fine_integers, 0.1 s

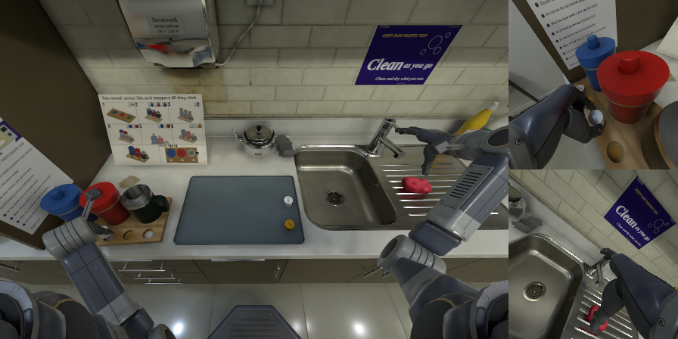R 539 -484 223, 21 0 -98, 98 1 21, 96, tips -12 -11 117, 26 138 102, 4 140 113, -16 134 108, -36 121 88. L 366 488 63, 34 -3 -94, -10 -99 0, 17, tips 15 -24 124, 15 -67 125, 7 -45 63, -10 -42 56, -22 -42 51. Base. Head 0 49. Camera 111 -1 651, 66 0 -75, 0 -100 0
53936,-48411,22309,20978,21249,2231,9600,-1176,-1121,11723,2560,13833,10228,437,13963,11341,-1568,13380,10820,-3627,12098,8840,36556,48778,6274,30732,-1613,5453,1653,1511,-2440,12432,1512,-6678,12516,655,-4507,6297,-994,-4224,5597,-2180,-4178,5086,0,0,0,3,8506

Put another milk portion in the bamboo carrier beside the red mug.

53980,-48382,22301,20979,21251,2233,9600,-1175,-1126,11722,2538,13909,10177,357,13946,11357,-1533,13309,10803,-3620,12101,8846,36603,48761,6265,30740,-1630,5451,104,1614,-3839,12118,1709,-5309,12127,657,-4437,6259,-1046,-4177,5657,-2110,-4099,5148,-1,-11,-3,3,8503
